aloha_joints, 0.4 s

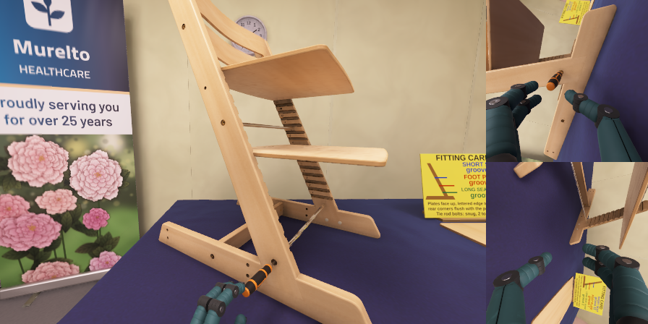R joints 0 91 -13 119 35 -17 51, 485 -388 221, 83 25 -49, 47 15 87, 46, tips 0 -32 145, 12 31 147, -12 32 146. L joints 14 24 -43 92 76 20 -41, 485 43 70, 88 -48 3, -8 -21 -97, 38, tips 0 5 144, 12 -51 147, -12 -48 147. Torso joints 484. Base. Head 5 7. Camera 200 9 362, 99 9 -13, 9 -100 0
[0.238, 0.412, -0.749, 1.609, 1.318, 0.342, -0.709, 0.30, 0.000, 0.005, 0.144, 0.012, -0.051, 0.147, -0.012, -0.048, 0.147, 0.007, 1.595, -0.232, 2.078, 0.607, -0.290, 0.894, 0.37, 0.000, -0.032, 0.145, 0.012, 0.031, 0.147, -0.012, 0.032, 0.146, 0.484, 0.000, 0.000, 0.000, 0.094, 0.127]

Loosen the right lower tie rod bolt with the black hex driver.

[0.241, 0.428, -0.722, 1.596, 1.215, 0.306, -1.082, 0.30, 0.000, 0.006, 0.144, 0.012, -0.051, 0.147, -0.012, -0.048, 0.147, 0.013, 1.593, -0.241, 2.076, 0.608, -0.290, 0.891, 0.37, 0.000, -0.032, 0.145, 0.012, 0.031, 0.147, -0.012, 0.031, 0.146, 0.484, 0.000, 0.000, 0.000, 0.092, 0.127]
